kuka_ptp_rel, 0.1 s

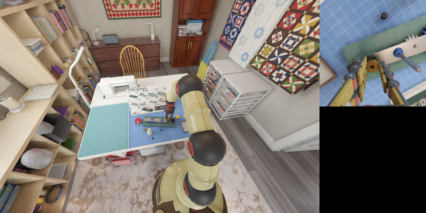R joints 8 25 38 85 0 32 -150, 597 -80 89, 0 0 -100, 62 79 0, 25. Torso joints 255. Camera 53 169 988, 61 -18 -77, -28 -96 0

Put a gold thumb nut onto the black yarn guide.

PTP_REL {A1 0.01, A2 0.09, A3 0.06, A4 -0.03, A5 0.00, A6 -0.12, A7 -0.01}
GRIP(19.6)
